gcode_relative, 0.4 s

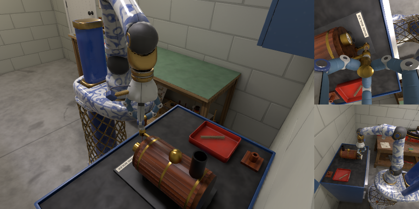R 428 -213 165, 0 1 -100, -64 77 1, 21, tips 0 -21 132, 16 8 132, -15 9 132. Base. Camera 745 -538 540, -52 64 -57, 76 65 5

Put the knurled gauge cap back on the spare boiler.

G91 G1 X-0.5 Y0.8 Z-4.4 A0.0 B0.0 C0.0 S7.0
